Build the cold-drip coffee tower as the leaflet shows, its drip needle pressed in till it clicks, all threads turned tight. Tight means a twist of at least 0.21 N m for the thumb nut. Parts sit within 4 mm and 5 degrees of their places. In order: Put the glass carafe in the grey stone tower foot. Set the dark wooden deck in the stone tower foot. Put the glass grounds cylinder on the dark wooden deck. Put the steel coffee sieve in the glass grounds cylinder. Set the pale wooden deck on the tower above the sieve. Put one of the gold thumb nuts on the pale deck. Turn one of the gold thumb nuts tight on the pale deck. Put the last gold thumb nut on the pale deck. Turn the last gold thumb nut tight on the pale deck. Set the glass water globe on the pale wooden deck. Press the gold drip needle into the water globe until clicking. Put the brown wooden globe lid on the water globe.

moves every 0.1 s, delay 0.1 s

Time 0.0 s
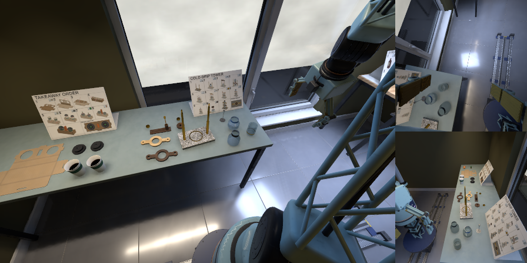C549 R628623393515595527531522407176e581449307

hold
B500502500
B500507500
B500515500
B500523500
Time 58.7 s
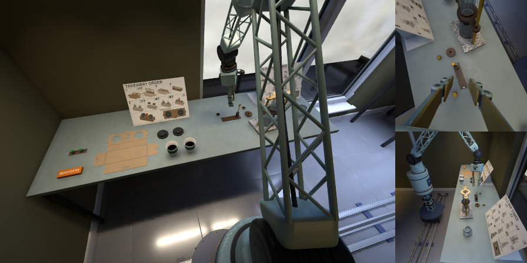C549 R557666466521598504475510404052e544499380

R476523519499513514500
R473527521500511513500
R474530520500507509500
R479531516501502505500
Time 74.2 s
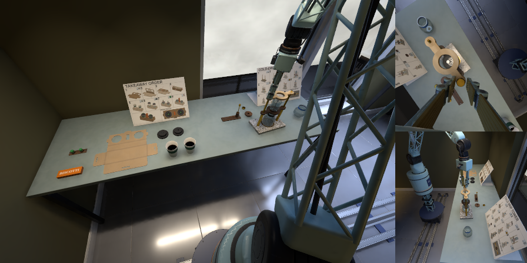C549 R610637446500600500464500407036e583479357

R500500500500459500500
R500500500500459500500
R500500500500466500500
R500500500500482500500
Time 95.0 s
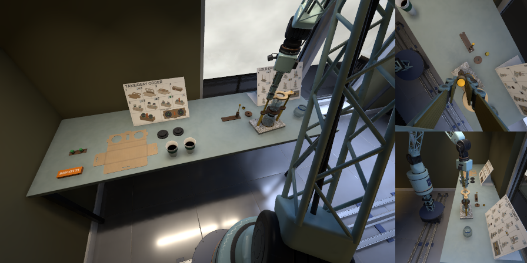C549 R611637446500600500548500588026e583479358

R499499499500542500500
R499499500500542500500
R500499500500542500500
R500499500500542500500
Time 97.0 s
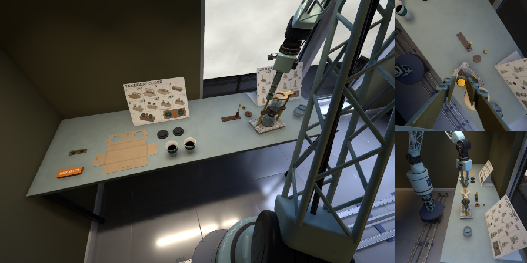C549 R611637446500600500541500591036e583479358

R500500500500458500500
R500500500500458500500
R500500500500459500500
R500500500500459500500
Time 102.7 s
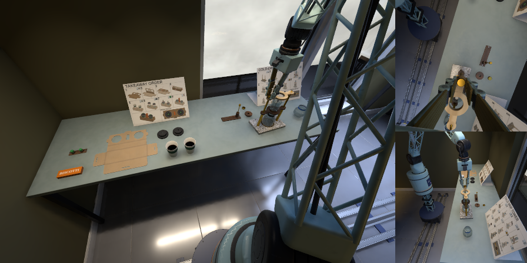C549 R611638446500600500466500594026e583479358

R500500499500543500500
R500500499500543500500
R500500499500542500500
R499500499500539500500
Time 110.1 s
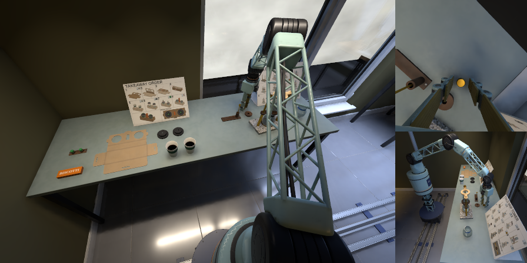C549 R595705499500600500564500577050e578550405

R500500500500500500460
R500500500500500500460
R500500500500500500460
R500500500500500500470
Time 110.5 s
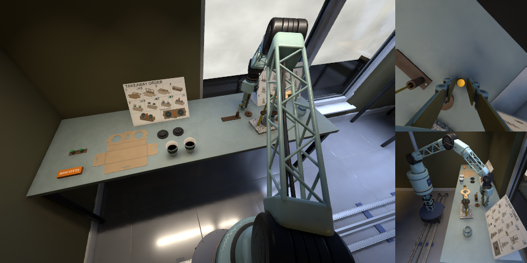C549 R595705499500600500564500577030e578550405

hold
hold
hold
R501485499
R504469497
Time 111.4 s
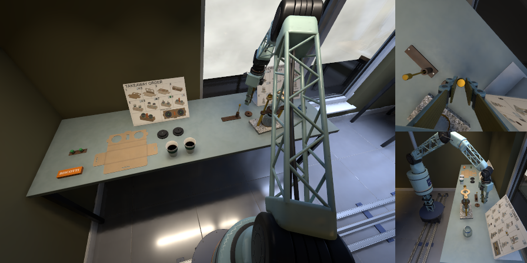C549 R600687495500600502559498581026e580537400

R517463487498481500500
R517466487498480500500
R516467488498479500500
R515467489499480500500
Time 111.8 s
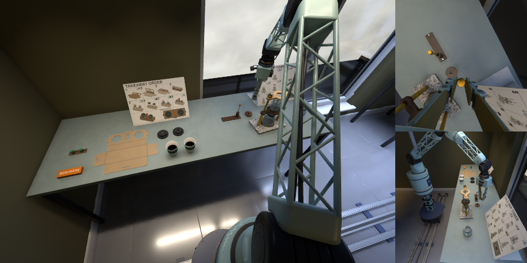C549 R607671490500600501535499594026e584524393

R515467489499480500500
R515467488499480500500
R515467489499480500500
R515467488499480499500
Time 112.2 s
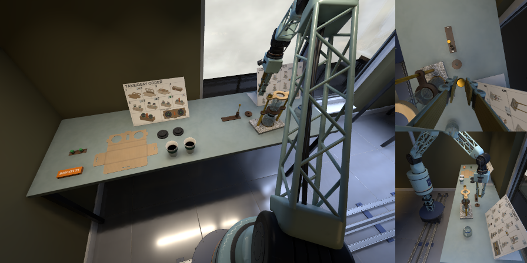C549 R614658485499600501506499600026e587514387

R516467489499480499500
R516467489499481500500
R515467489498481500500
R515468488498481500500
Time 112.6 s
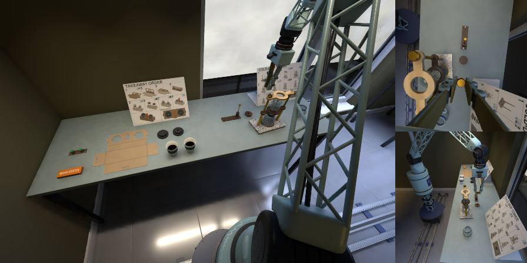C549 R620644481500600501477499597026e589506380

R516467488499480500500
R517468488499480500500
R517468488499480500500
R517469488499481500500
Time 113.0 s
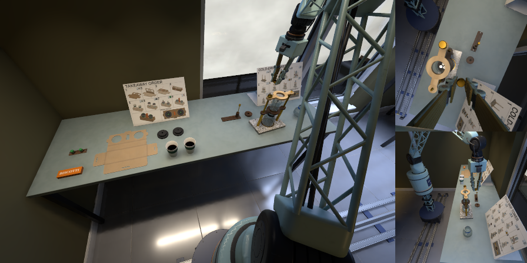C549 R627630476500600501450499587026e592499374

R518469486499481500500
R519470486499481500500
R523471483499481500500
R528473480499482500500
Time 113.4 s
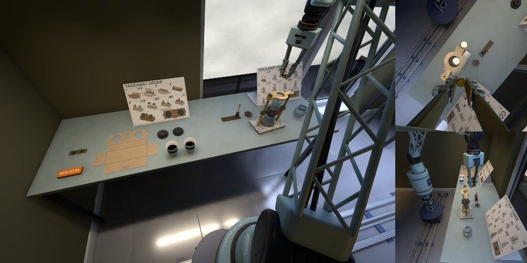C549 R635617470500600501428499569026e595492367

R531484477500487500500
R531499478500492500500
R522510485
R511513492
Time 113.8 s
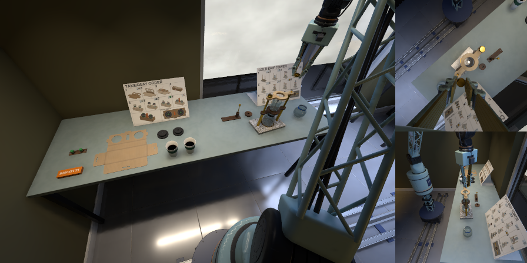C549 R647613461499600501417499555026e600488360

R502510498
R500505500
hold
hold
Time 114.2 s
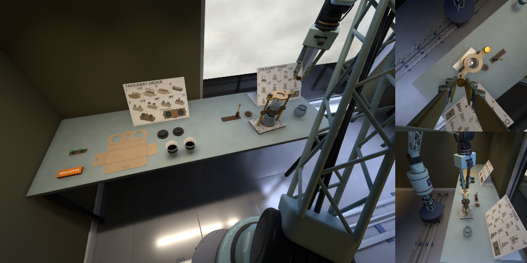C549 R649616460500600500417500555026e602489361

hold
R500506499
R501514499
R501524500
R501529500
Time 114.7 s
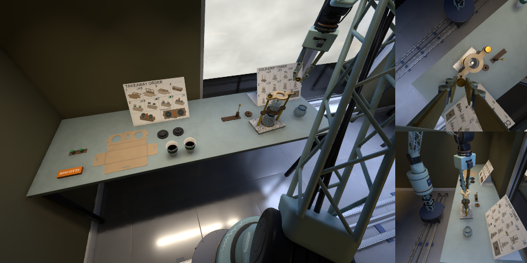C549 R649619460500600500417500556026e602490361

R500531500500500499500
R500528500
R500521500
R500515500
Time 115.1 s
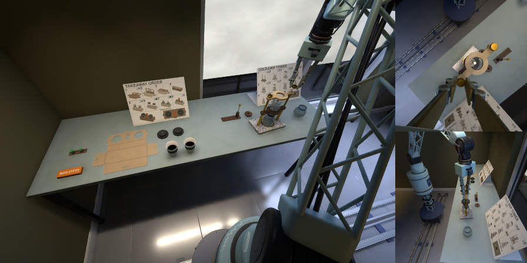C549 R649631460500600499417500555026e604494365

R500509500
R500506500
R500504500
R500504500
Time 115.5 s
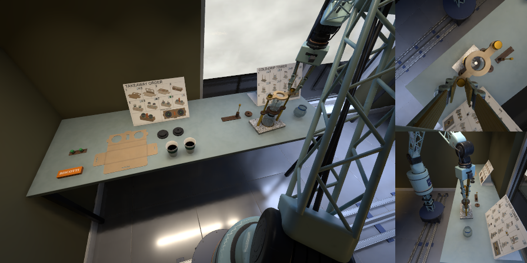C549 R649636460500600500417500556026e604496366

hold
hold
R500501499500517500500
R500501499500534500500
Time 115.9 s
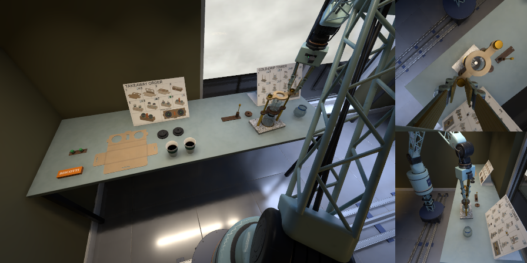C549 R649636460500600500417500555026e604496366

R500501500500542500500
R500501500500543500500
R500501500500543500500
R500501500500542501500
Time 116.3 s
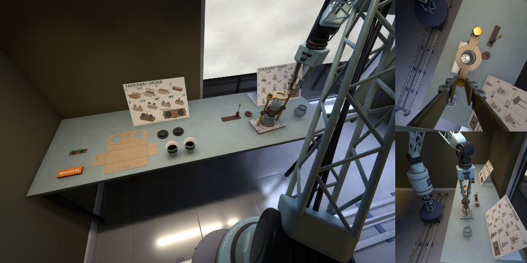C549 R649636460500600500458500591026e604496366

R500500500500542501500
R500500501500542500500
R500500501500542500500
R500500501500542500500
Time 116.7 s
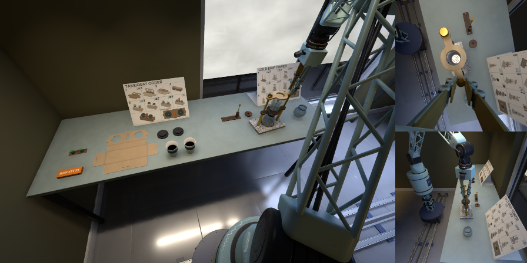C549 R649637460500600500518500598026e604496366

R500500501500542500500
R500500501500542500500
R500500501500542500500
R501500501500541500500
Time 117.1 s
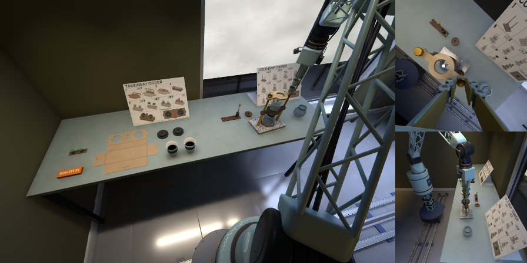C549 R649637460500600500572500569026e604496367

R501500501500541500500
R501500501501542500500
R501500502501542500500
R501500502500541500510
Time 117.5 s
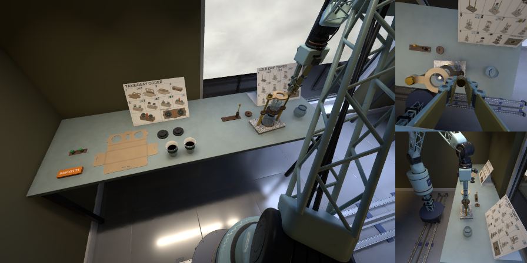C549 R649637460500600500599500516026e604496367

R501500502500528500500
R501500502501512500500
hold
R500499500500498500500
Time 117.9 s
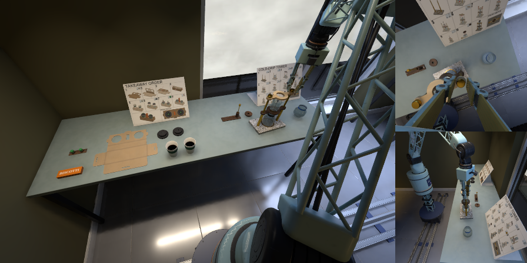C549 R649637461500600500597500475036e605497367

R499500500500486500500
R499500500500470500500
R500500499500461500500
R500500500500459500500
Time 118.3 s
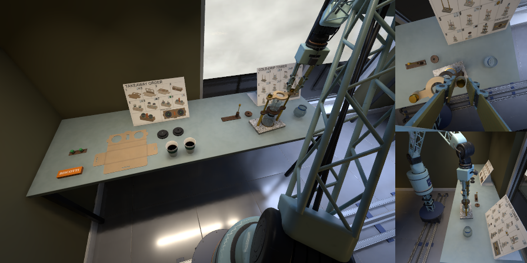C549 R649637461500600500600500495036e605497367

R500500500500458500500
R500500500500458500500
R500500500500459500500
R500500500500459500500
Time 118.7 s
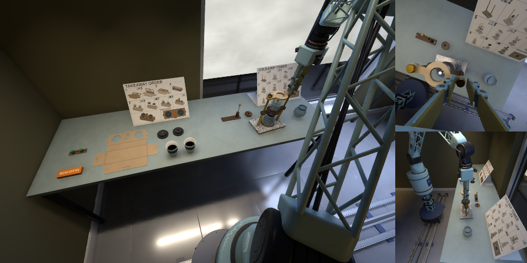C549 R649637461500600500585500553036e605497367

R500500500500459500500
R500500500500459500500
R500500500500459500500
R500500500500459500500
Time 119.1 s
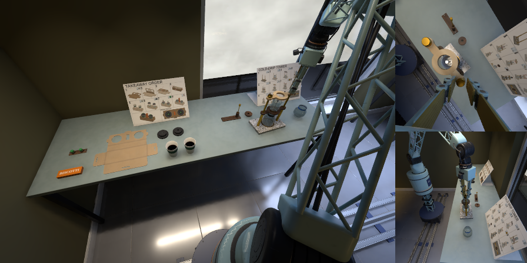C549 R649637461500600500539500592036e604496367

R500500500500459500500
R500500500500459500500
R500500500500459500500
R500500500500459500500
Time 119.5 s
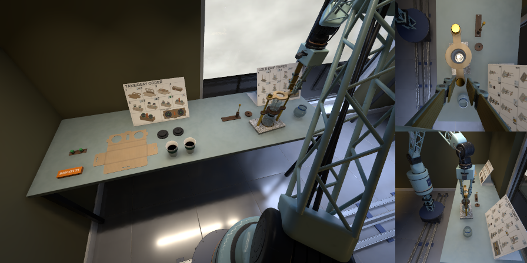C549 R649637461500600500480500598036e604496367

R500500500500459500500
R500500499500459500500
R500500499500459500500
R500500500500459500500
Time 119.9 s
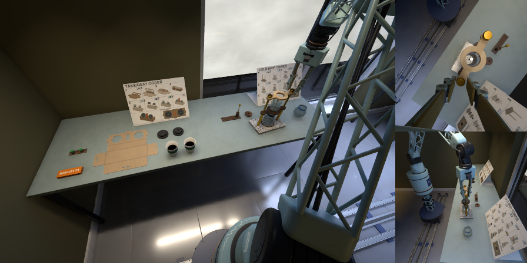C549 R649637461500600500428500569036e604496366

R500500500499459500500
R500500500499459500500
R500500500500459500500
R500500500500459500500
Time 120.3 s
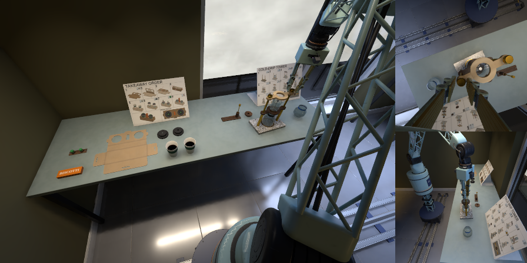C549 R649637460500600500401500516036e604496367

R500500500500459500500
R500500501500459500500
R500500500500459500500
R500499500500459500500
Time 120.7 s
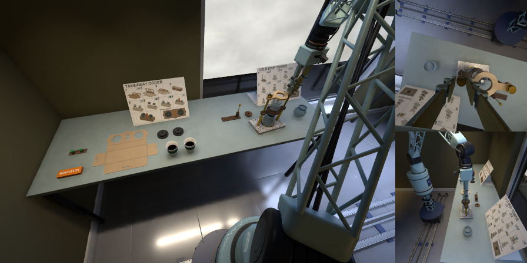C549 R649637461500600500410500457036e604496367

R500500500500459500500
R500500500500459500500
R500500500500459500500
R500500500500459500500
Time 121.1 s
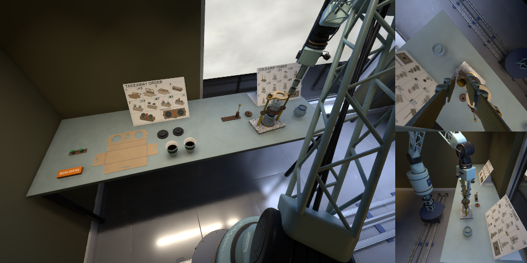C549 R649637461500600500450500413036e604496367

R500500500500459500500
R500500500500459500500
R500500500500460501500
R500500500500459501500
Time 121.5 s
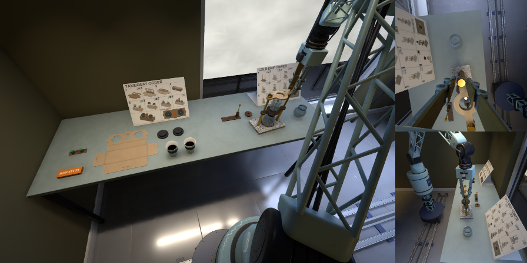C549 R649637461500600500508500400036e604496367

R501500500500459500500
R500500499500459500500
R500500500500460500500
R500500500500473500500
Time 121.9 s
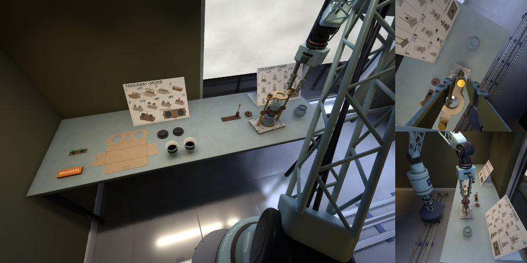C549 R649637460500600500563500423036e605496367

R500500500500489500500
hold
R500500500500500500464
hold
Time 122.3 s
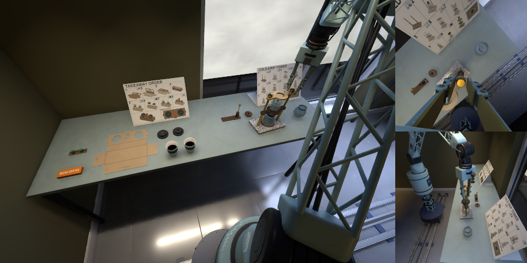C549 R649637460500600500580500441036e605496367

hold
hold
hold
hold
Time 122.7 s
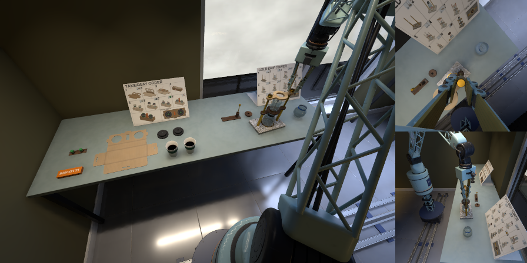C549 R649637460500600500580500441026e605496367

hold
hold
R500500500500517500500
R500500500500534500500
R500500500500541500500
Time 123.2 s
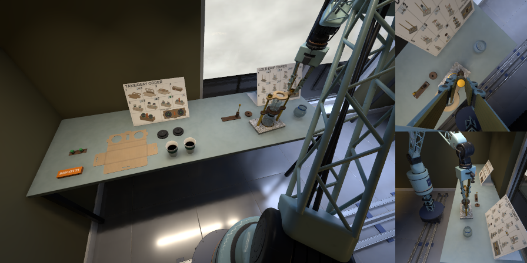C549 R649637460500600500570500428026e605496367

R500500500500541500500
R500500500500541500500
R500500500500541500500
R500500500500541500500
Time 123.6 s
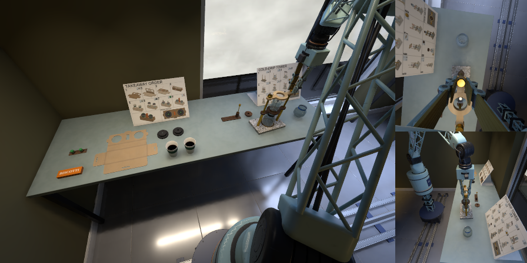C549 R649637460500600500517500401026e605496367

R500500501500541500500
R500500501500541500500
R500500501500541500500
R500500501500542500500
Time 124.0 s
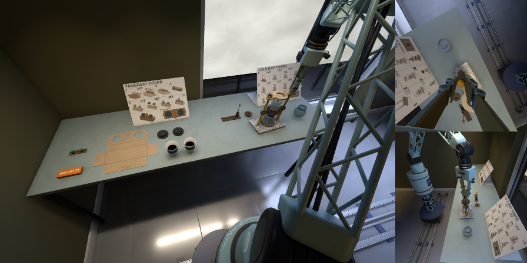C549 R649637460500600500458500409026e605496367

R500500501500541500500
R500500501500541500500
R500500501500541500500
R500500501500541500500
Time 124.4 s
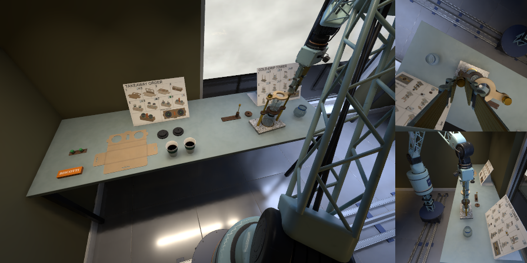C549 R649637460500600500414500450026e605496366

R500500502500541500500
R500500502500541500500
R500500502500541500500
R500500502500541500500
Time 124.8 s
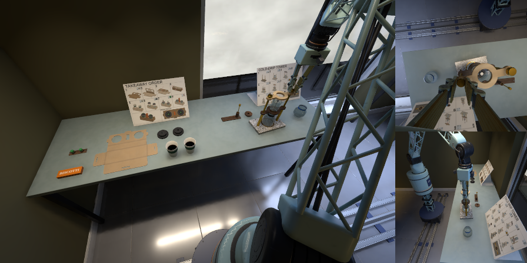C549 R649637460500600500400500507026e605496366

R501500502500541500500
R501500501500541500500
R501500501500541500500
R501500501500541500500
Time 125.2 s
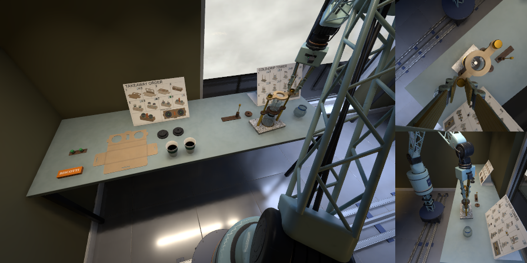C549 R649637460500600500422500563026e605496366

R501500501500541500500
R501500501500541500500
R501500501500541500500
R501500501500541500500
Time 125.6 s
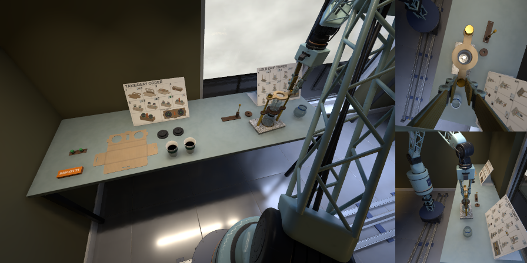C549 R649637460500600500472500596026e605496366

R501500501500541500500
R501500501500541500500
R501500501500541500500
R501500501500541500500
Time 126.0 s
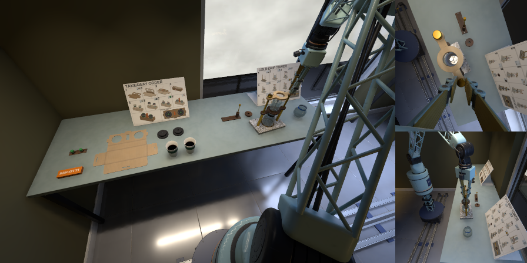C549 R649637460500600500531500595026e605496366

R501500500500542500500
R501500500500541500500
R501500500499541500500
R501500500499541500500
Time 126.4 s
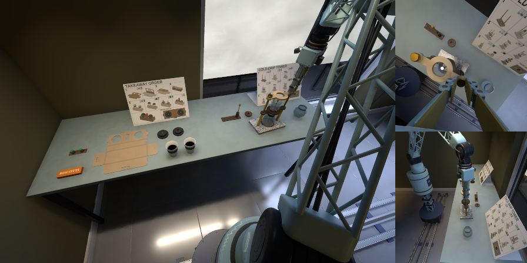C549 R649637460500600500580500560026e605496366

R501500500500541500500
R501500500500541500500
R501500500500541500500
R501500500500539500510
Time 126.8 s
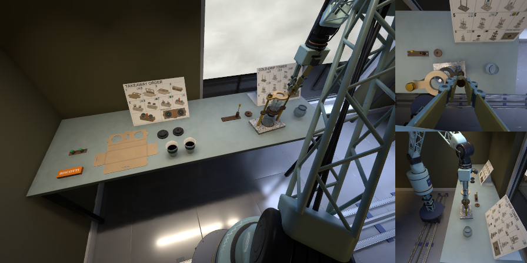C549 R649637460500600500600500504026e605496367

R500500500500524500500
R500500500500509500500
hold
R500500500500497500500
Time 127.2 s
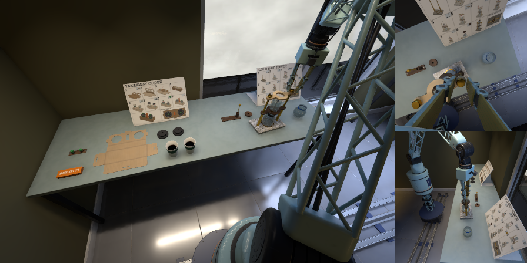C549 R649637460500600500597500474036e605496367

R500500500500483500500
R500500500500467500500
R500500500500459500500
R500500500500459500500
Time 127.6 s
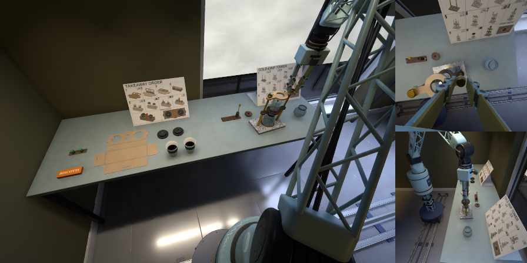C549 R649637460500600500600500506036e605496367

R500500500500459500500
R500500500500459500500
R500500500500459500500
R500500500500459500500
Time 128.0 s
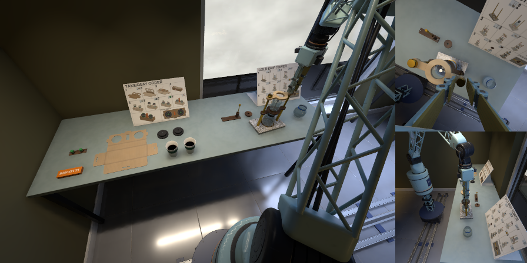C549 R649637460500600500579500562036e605496367

R500500500500459500500
R500500500500459500500
R500500500500459500500
R500500500500459500500
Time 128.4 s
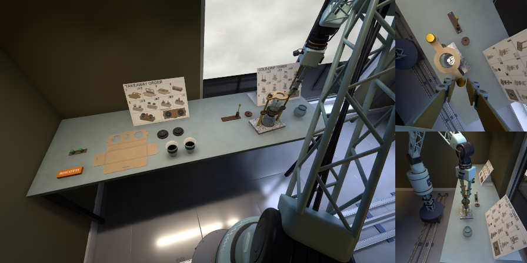C549 R649637460500600500530500595036e604496367

R500500500500459500500
R500500500500459500500
R500500500500459500500
R500500500500459500500
